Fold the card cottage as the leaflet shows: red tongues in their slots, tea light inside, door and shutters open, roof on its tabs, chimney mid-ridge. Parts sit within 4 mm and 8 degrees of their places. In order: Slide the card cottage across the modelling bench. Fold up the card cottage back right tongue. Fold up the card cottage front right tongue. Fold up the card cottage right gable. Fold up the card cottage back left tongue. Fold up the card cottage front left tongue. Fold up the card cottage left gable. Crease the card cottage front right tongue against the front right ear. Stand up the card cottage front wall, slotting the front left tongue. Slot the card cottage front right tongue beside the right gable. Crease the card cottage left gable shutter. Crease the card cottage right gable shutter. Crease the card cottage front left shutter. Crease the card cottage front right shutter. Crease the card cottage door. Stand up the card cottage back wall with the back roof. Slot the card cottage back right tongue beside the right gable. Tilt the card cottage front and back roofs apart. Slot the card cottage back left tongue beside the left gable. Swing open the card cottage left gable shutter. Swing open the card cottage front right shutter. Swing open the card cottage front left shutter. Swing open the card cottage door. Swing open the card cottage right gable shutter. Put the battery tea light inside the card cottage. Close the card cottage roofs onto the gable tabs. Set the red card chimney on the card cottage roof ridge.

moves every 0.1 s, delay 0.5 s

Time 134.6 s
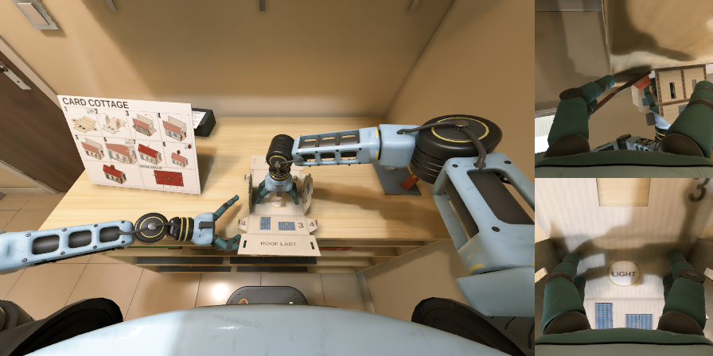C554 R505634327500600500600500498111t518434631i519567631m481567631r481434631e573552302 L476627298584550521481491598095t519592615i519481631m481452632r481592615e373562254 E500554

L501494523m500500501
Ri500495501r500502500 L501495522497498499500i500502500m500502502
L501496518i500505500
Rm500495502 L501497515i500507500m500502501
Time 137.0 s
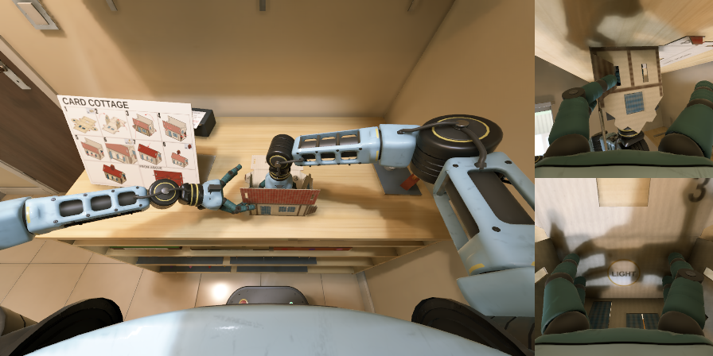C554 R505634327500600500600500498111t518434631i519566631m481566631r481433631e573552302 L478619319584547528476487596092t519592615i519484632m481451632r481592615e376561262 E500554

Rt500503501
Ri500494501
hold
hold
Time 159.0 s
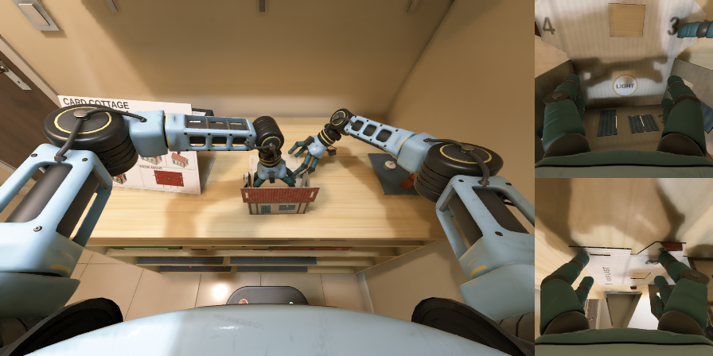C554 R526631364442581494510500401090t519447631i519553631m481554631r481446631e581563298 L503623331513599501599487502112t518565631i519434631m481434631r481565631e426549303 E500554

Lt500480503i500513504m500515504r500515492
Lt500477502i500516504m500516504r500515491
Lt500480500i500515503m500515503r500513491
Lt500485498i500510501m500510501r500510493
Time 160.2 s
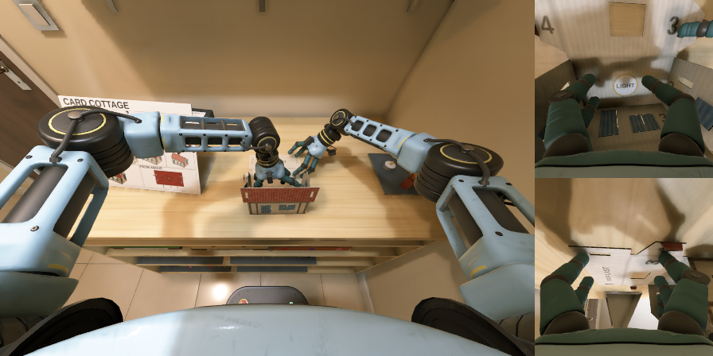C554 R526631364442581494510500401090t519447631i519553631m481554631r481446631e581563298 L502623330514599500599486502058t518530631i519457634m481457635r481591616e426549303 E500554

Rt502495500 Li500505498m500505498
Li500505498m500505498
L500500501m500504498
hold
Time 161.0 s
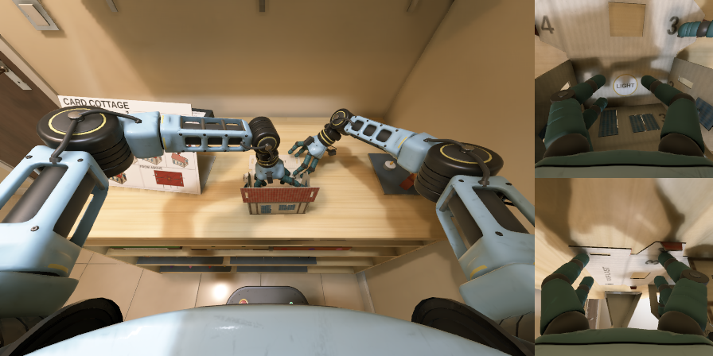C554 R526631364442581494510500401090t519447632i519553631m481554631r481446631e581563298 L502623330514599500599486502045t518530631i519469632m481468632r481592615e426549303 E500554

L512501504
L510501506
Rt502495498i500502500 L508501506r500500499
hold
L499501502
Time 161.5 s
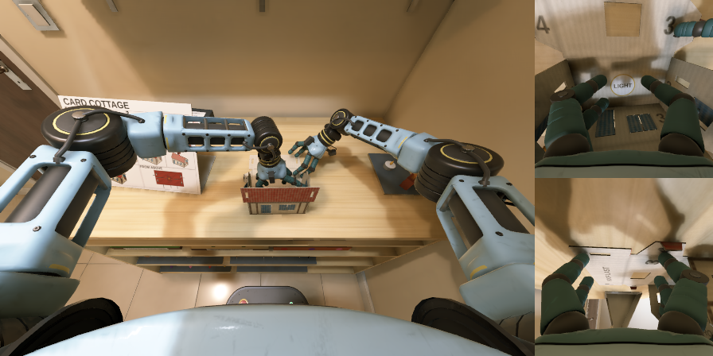C554 R526631364442581494510500401090t519447632i519553631m481554631r481446631e581563298 L505623331514599500599486502044t518530631i519470631m481470631r481591616e429550304 E500554

L492500499r500501499
L487500498r500504497
Rt502496500 L483500498
Rt502497500 L485502500499503500500
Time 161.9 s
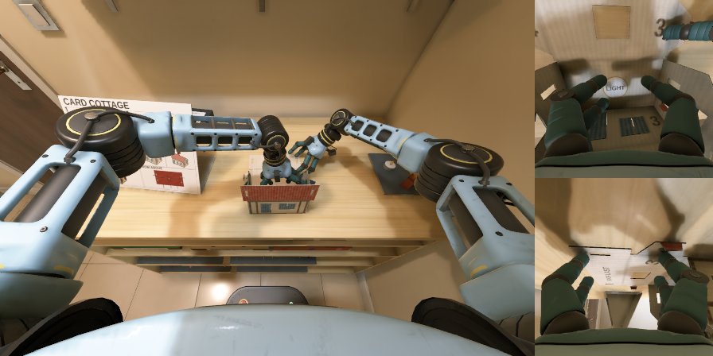C554 R526631364442581494510500401091t519446631i519553631m481554631r481446631e581563298 L508623332514599500599486502044t518530631i519470631m481470631r481591616e432550304 E500554

L490503502499509501500
L496505504500515501500r500499501
Rt502497500 L499506506500520501500r500498502
L500508507500523501500
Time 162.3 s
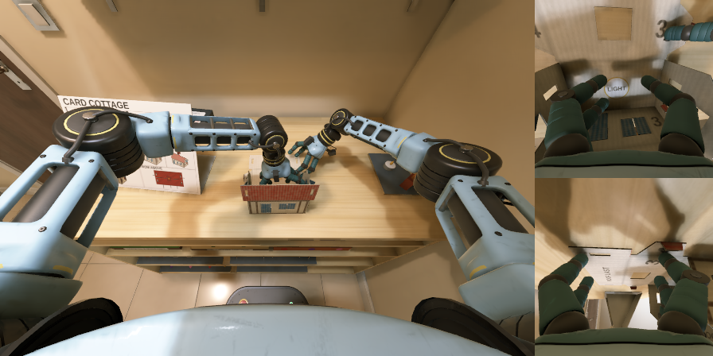C554 R526631364442581494510500401091t519446630i519553631m481554631r481446631e581563298 L505623331514599501599486502044t518530631i519470631m481470631r481592615e428550304 E500554

L501508507500524501500
Rt502497500 L501508507501525501500
L501507507501525501500
Rt502498500 L500508507501525501500
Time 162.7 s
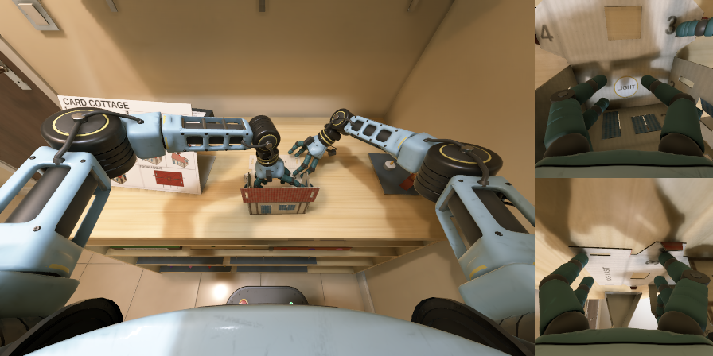C554 R526631364442581494510500401091t519446630i519553631m481554631r481446631e581563298 L502624332514599499599486491044t518530631i519470631m481470631r481594613e427551303 E500554

L501508507501525501500
L500508507501525501500
Rt503498501 L501508507501525501500
L500508506501525501500
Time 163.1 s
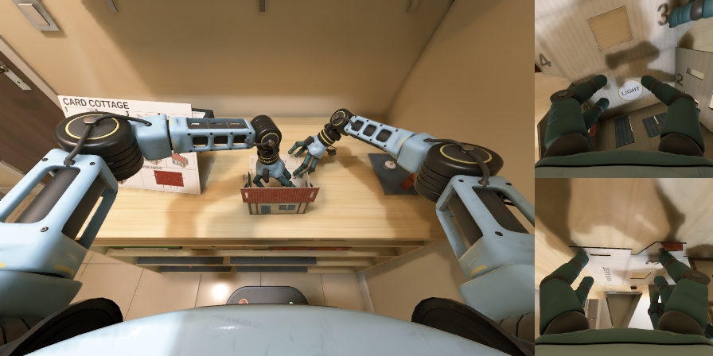C554 R526631364442581494510500401091t519446631i519553631m481554631r481446631e581563298 L502626334512599496593488465044t518530631i519470631m481470631r481592615e430553304 E500554

L500508507501525501500
L500507507500524501500
L501506506500521501500
Rt502498499 L500505505500515501500
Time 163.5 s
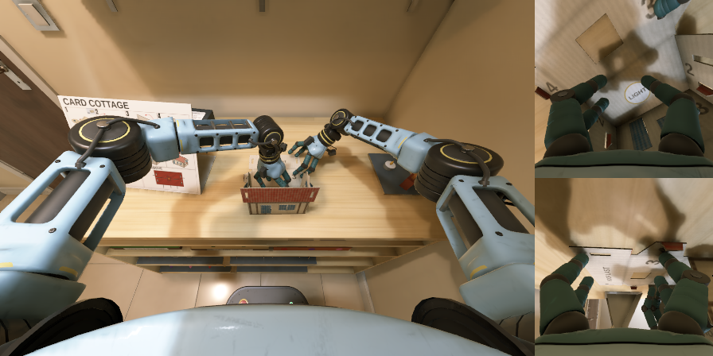C554 R526631364442581494510500400091t519446631i519554631m481554631r481446631e581563298 L502628336509599494581489443044t518530631i519470631m481470631r481592615e432554304 E500554

hold
L500502502
Ri500500501
hold
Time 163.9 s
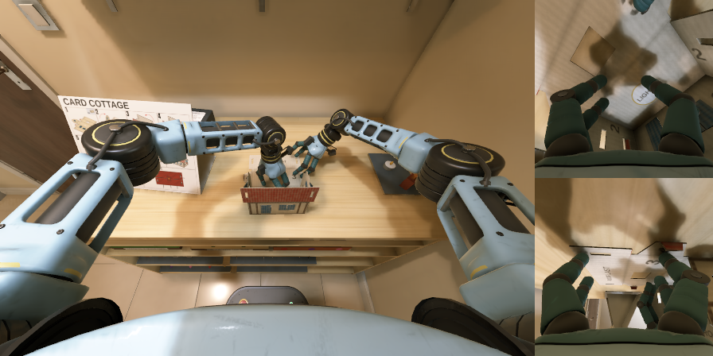C554 R526631364442581495510501400091t519446632i519554631m481554631r481446631e581563298 L502630338506600493562490422044t518530631i519470631m481470631r481592615e435556304 E500554

hold
hold
L500500500500501500500
L499500498501501500500
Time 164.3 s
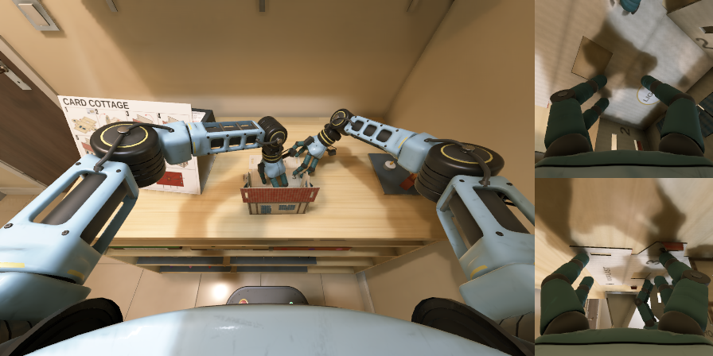C554 R526631364442581494510500401091t519447631i519554631m481554631r481446631e581563298 L502631338504600492551491415044t518530631i519470631m481470631r481592615e437557304 E500554

L499500493e494495500
L500501486e492494500
L500501482
L500501482
L500501487
L500501494r500500499
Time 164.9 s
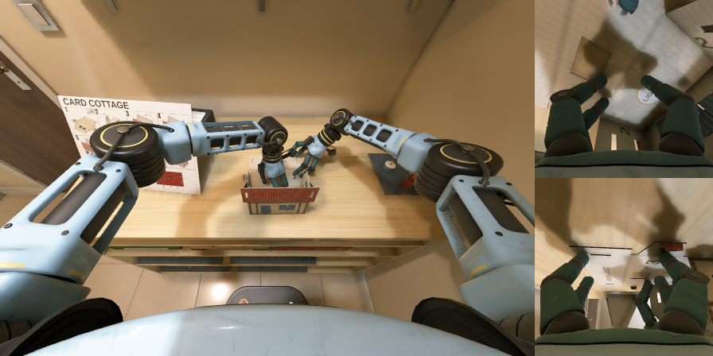C554 R526631364442581494510500401091t519446631i519554631m481554631r481446631e581563298 L502631338504600493551491414044t518530631i519470631m481470631r481592615e437556304 E500554

L501501503499500500500
Ri500499500 L500501511r500500499
L500500517r500502498
Rt502499500 L500500520r500504497
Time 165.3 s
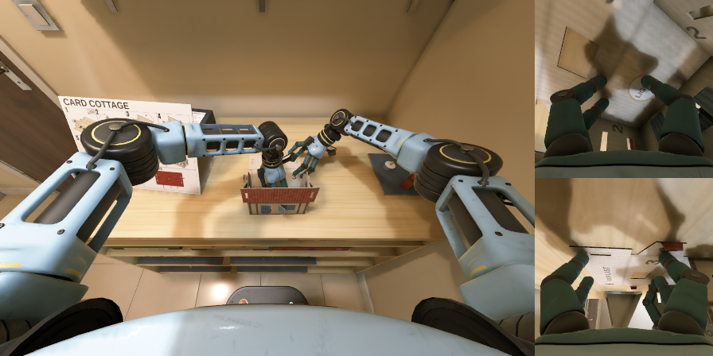C554 R526631364442581494510500401091t519446631i519554631m481554631r481446631e581563298 L502632333504600493551492414044t518530631i519470631m481470631r481591616e434555304 E500554

L501500516r500504497
L502501509
L510501504r500499501
L518501502
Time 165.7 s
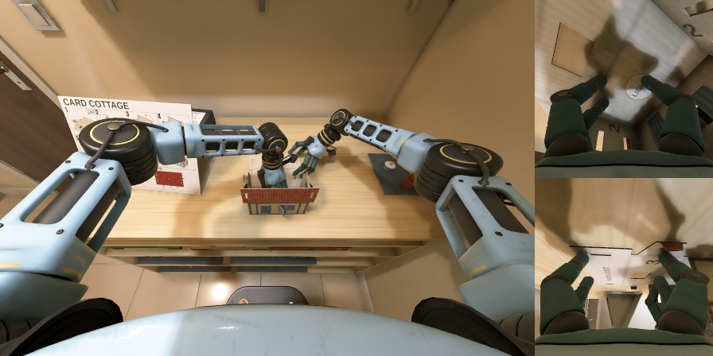C554 R526631364442581494510500401091t519446631i519554631m481554631r481446631e581563298 L502632334504600492551491415044t518530631i519470631m481470631r481590616e435556304 E500554

L518500501
Ri500499501 L512500499
L505501493
L502501486
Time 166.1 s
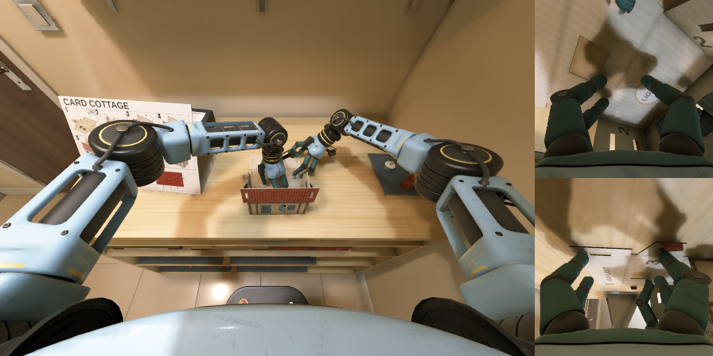C554 R525631364442581495510500400091t519446631i519554631m481554631r481446631e581563298 L502632338505600492551491414044t518530631i519470631m481470631r481594613e438556304 E500554

Rt501499500 L502501485
L503501487
Ri500498501 L505501489
Rt502499500 L506501490r500504497
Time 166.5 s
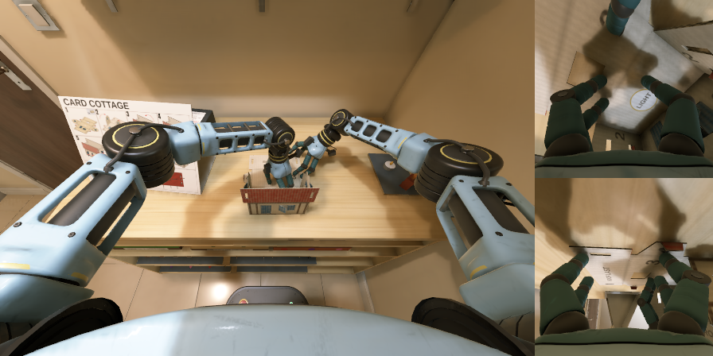C554 R525631364442581495510500400091t519446631i519554631m481554631r481446631e581563298 L507632338504600492551491415044t518530631i519470631m481470631r481592615e442557304 E500554

hold
Ri500498502 L502500498r500505495
L498500507r500504496
L494500514r500502498
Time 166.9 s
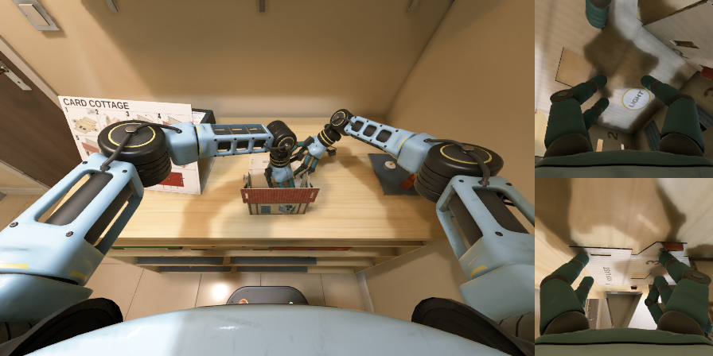C554 R526631364442581494510500400091t518447631i519554631m481554631r481446631e581563298 L508632333505600493551491415044t518530631i519470631m481470631r481590617e441556304 E500554

Rt502500501 L492500519
Ri500498501 L491501520r500500499
L494501515
L496501509500501500500r500499501
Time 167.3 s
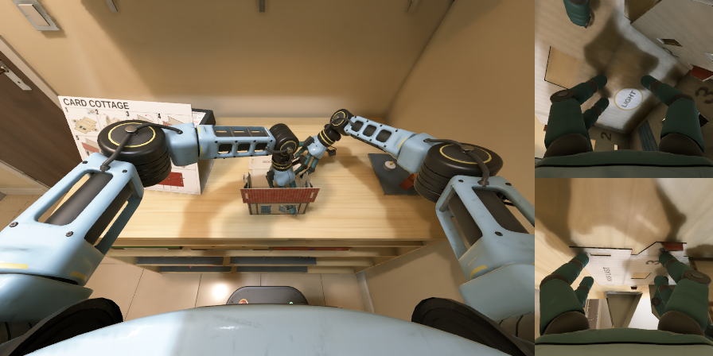C554 R526631364442581494510500400091t518446631i519554631m481554631r481446631e581563298 L509632331504600493551491414044t518530631i519470631m481470631r481593614e441556304 E500554

L495501505501506500500r500498502
L492501503501512500500
Rt503500500i500498500 L490501502502517500500
L489501501502519501500
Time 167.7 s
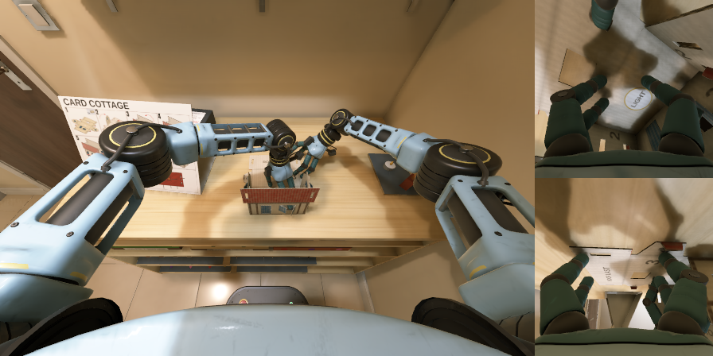C554 R526631364442581494510500400091t518446631i519554632m481554631r481446631e581563298 L507632337505600492551491414044t518530631i519470631m481470631r481595613e441557304 E500554

L489501501501520501500
L489500502501520501500
L489500502501520501500
Ri500497501 L490500502501519500500
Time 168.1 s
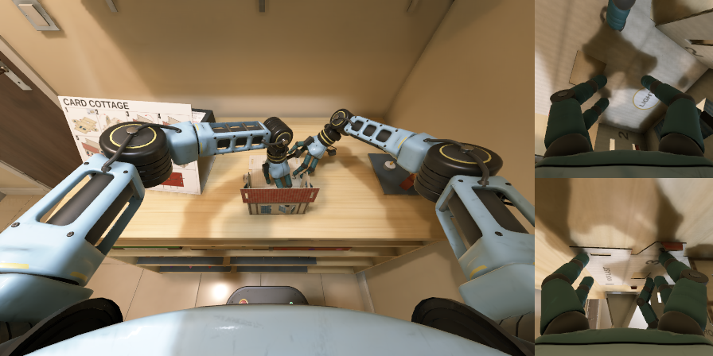C554 R526631364442581494510500400091t518446631i519554632m481554631r481446631e581563298 L505632339504600493544492411044t518530631i519470631m481470631r481593614e440557304 E500554

L492501502501514500500
L496501500
L499501494
L500501487
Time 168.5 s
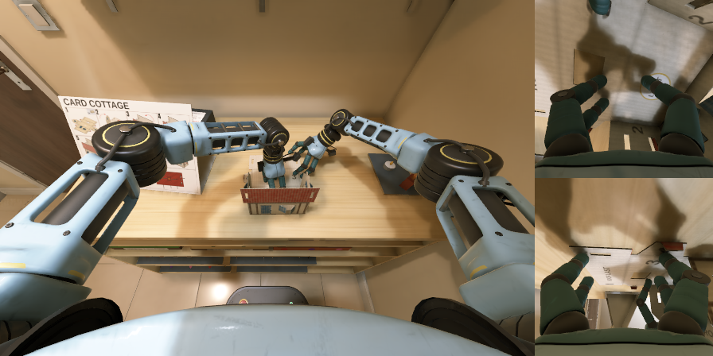C554 R526631364442581495510500401091t519446631i519554631m481554631r481446631e581563298 L501632339502600494523494403044t518530631i519470631m481470631r481592615e437556304 E500554

Rt502501500 L499500482
L497500482
L498501486
L498501493r500503497
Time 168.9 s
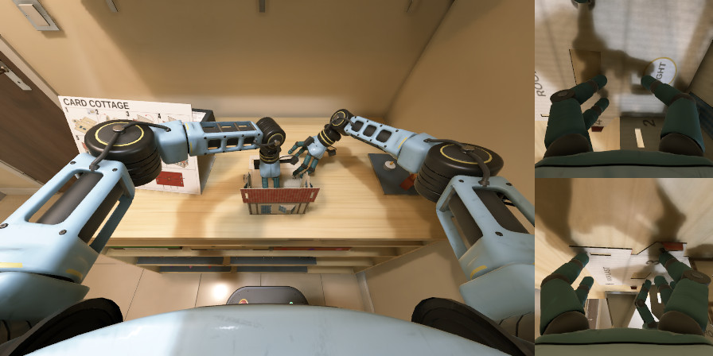C554 R526631364442581495510501401091t519446631i519554631m481554631r481446631e581563298 L499632339501600495508495400044t518530631i519470631m481470631r481592615e435556304 E500554

Ri500496502 L500501504r500505496
L501501513r500506495
L502500519r500505495
L502500520
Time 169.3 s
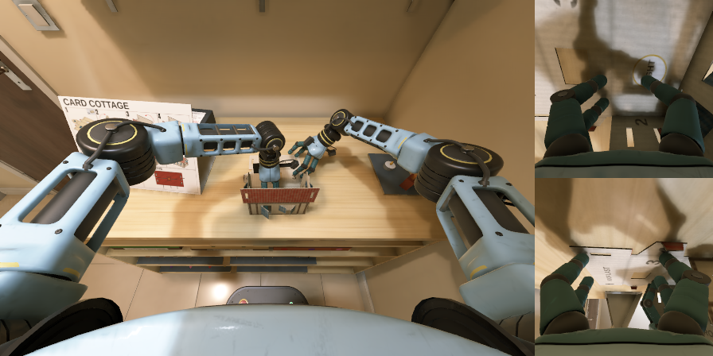C554 R526631364442581494510500401091t519447631i519554631m481554631r481446631e581563298 L499632334501600495508495400044t518530631i519470631m481470631r481590617e433555304 E500554

L502500515r500499500
Lr500498502
Ri500496501 Lr500496504
Ri500495501
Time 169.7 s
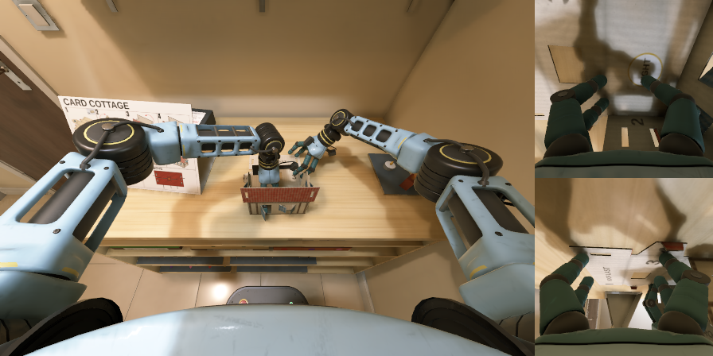C554 R526631364442581494510500401091t519447631i519554631m481554631r481446631e581563298 L498632335501600495509495400044t518530631i519470631m481470631r481595613e434556304 E500554

Rt502501501
hold
R500505498t500511498i500488498m500489498r500511498 L501500496501501500500t500522500i500478500m500478500r500459516
R500494498t500512495i500488495m500489496r500512495 L503499488502503501500
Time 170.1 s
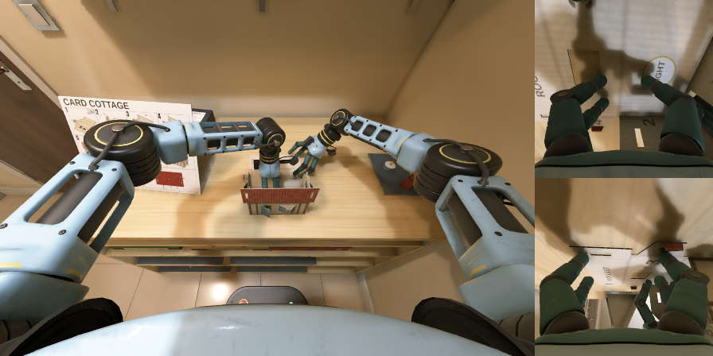C554 R526631364442581494510500401091t519447631i519554631m481554631r481446631e581563298 L499632339501600495508495400044t518530631i519470631m481470631r481595612e436556304 E500554

R501487499502496499500t500514494i500487493m500488493r500513492 L504497480503504501500
R501482500505491498500t500520485i500481485m500482483r500518483 L505495475504505501500
R501484500509486497500t500516485i500484485m500485484r500515485 L503495476504505500500
R500491502511482496500t501512487i500487487m500488486r500512487
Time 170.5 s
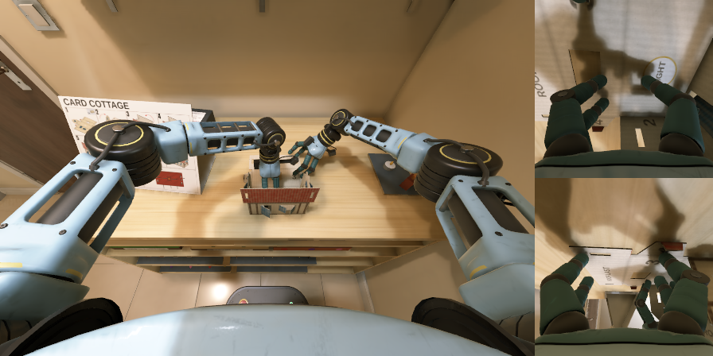C554 R526631364442581494510500401091t519446631i519553631m481552631r481448631e581563298 L499632339501600495508495400050t518533631i519467632m481467631r481587619e436556304 E500554

R500498503512480495500t501501499i500496498m500498499r500503499 L500499493
R501502505513480494500t500508496i500485493m500486494r500514493
R501503504513480494500t500501499i500499499m500499499r500501499
R501503504513480494500t500507495i500490495m500489494r500510494
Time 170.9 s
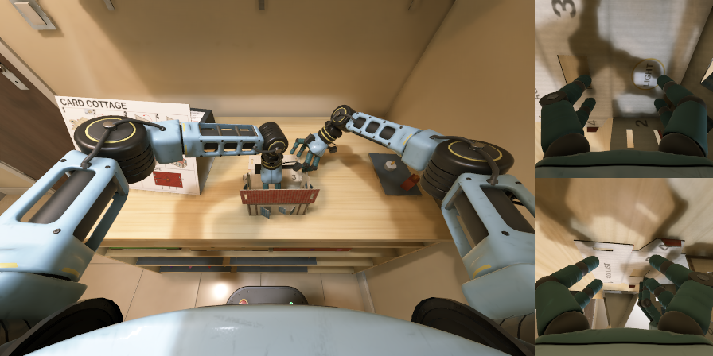C554 R526628362444582493515502401054t517466620i519536622m481535622r481465621e582561296 L500631332500600499504499400086t518551631i519449631m481449631r481553631e433554302 E500554

R501502503513480494500t500498499i500504499m500504498r500496499 L499500498
R500502503513480494500
R501503503513480494500
R501503503513480495500t500498500
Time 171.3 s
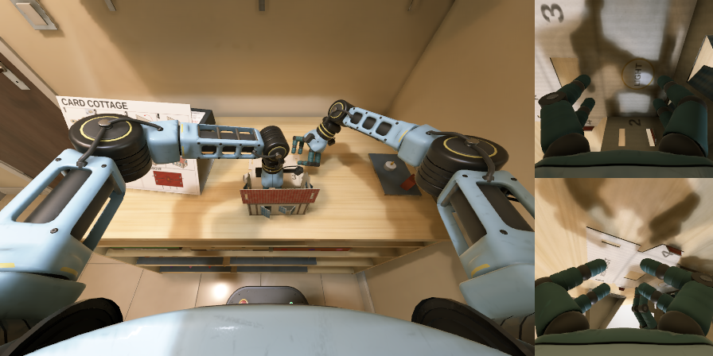C554 R526627364451587493540515409029t519476611i519522612m481522612r481478611e579559298 L500630330500600500502500400087t518552631i519449631m481449631r481552631e432553302 E500554

R501503503513480495500
R501503503513480494500r500499500
R501503503512480494500
R501502503512480494500
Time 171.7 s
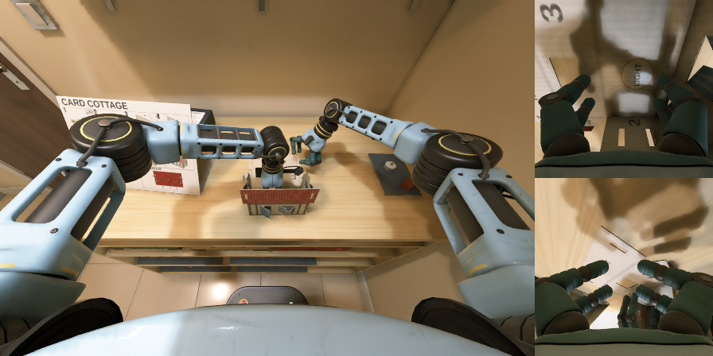C554 R527628366457590495558523422032t519475610i519524611m481524610r481476610e578559299 L500630330500600500502500400087t518552631i519449631m481449631r481552631e432553303 E500554

R501502503513480494500
R501502503513480495500
R501506503511482495500
R501511502509486496500
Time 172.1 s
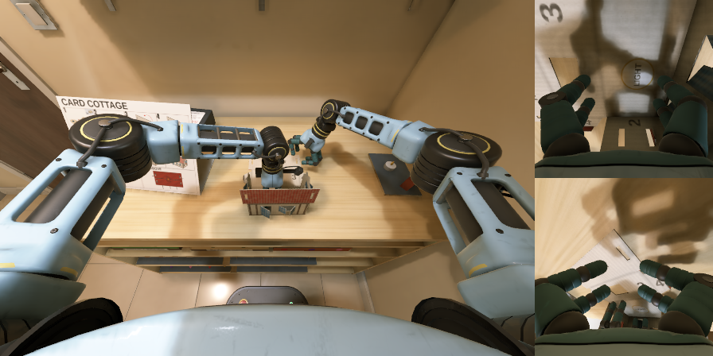C554 R528630367464593500577530444035t519474610i519525611m481526610r481474610e577558299 L500630330500600500502500400087t518552631i519449631m481449631r481552631e432553302 E500554

R500513501506491497500
hold
R500504499
hold
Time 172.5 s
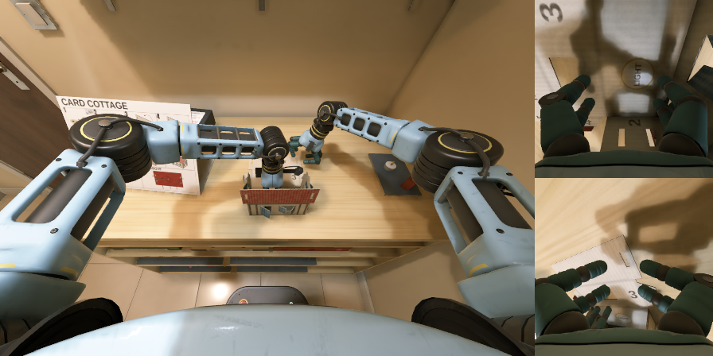C554 R528630369468595505588531464035t519474610i519525611m481526610r481474610e577558299 L500630330500600500502500400087t518552631i519449631m481449631r481552631e432553302 E500554

hold
hold
hold
hold
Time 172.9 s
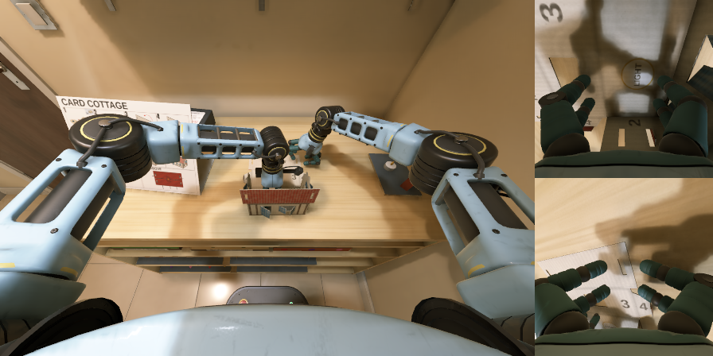C554 R528634370471595508592530475035t519474610i519525611m481526610r481474610e577559299 L500631330500600500502500400087t518552631i519449631m481449631r481552631e432553302 E500554

R500499498 L499499498
R500499497 L499498497
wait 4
Lt500485500i500512501m500513501r500487501
Lt500474500i500516501m500516501r500484501
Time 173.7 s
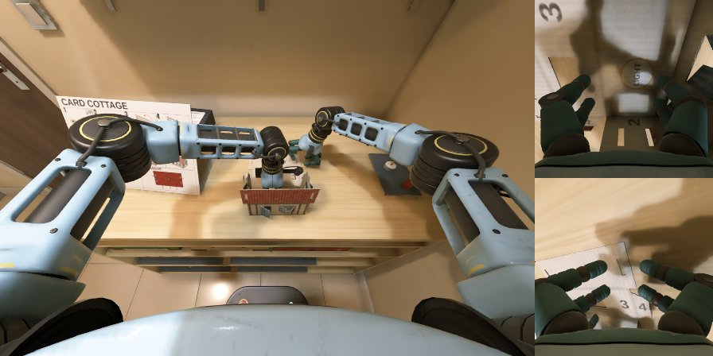C554 R528634369471595508592530475035t519474610i519525611m481526610r481474610e577559299 L500630329500600500502500400087t518552631i519449631m481449631r481552631e432553302 E500554

Lt500478501i500516501m500516501r500485501
Lt500482501i500514501m500514501r500487501
Lt500483500i500513500m500512500r500488501
Lt500485499i500512500m500512500r500489500
Li500512500m500512500r500488500
